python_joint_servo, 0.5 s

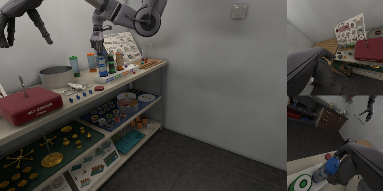R joints -2 30 101 66 -88 -75, 381 -324 1022, 0 0 -100, 13 99 0, 53, tips 15 14 124, 24 81 125, 5 82 125, -11 40 64, -27 37 58. L joints 19 3 107 3 -89 1, 553 286 1184, 0 0 -100, -100 0 0, 96, tips 15 12 123, 26 -105 124, 5 -106 125, -16 -106 122, -40 -102 103. Torso joints 716. Base. Camera 301 899 1252, -15 -89 -42, -98 17 -3
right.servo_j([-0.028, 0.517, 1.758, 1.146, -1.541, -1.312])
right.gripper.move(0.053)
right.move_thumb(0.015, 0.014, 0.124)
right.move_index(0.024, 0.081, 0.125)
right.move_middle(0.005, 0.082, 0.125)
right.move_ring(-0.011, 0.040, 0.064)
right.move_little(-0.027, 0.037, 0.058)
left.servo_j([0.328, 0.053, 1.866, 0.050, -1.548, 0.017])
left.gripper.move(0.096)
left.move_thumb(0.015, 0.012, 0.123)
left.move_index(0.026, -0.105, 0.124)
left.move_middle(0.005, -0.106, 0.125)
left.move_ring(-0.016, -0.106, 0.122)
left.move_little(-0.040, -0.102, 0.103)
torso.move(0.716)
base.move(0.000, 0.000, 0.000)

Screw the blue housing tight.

right.servo_j([-0.288, 0.470, 1.981, 0.719, -1.062, -0.475])
right.gripper.move(0.037)
right.move_thumb(0.016, 0.027, 0.123)
right.move_index(0.023, 0.071, 0.125)
right.move_middle(0.005, 0.072, 0.124)
right.move_ring(-0.011, 0.040, 0.058)
right.move_little(-0.027, 0.037, 0.054)
left.servo_j([0.328, 0.051, 1.866, 0.049, -1.548, 0.016])
